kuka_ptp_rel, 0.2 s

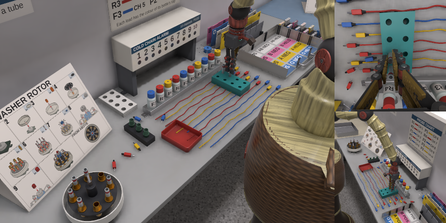R joints 56 39 32 79 -1 29 -34, 368 -509 81, -1 -1 -100, 36 93 -1, 9. Torso joints 411. Base. Camera 175 729 871, 29 -70 -65, -93 -38 0

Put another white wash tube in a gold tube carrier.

GRIP(0.0)
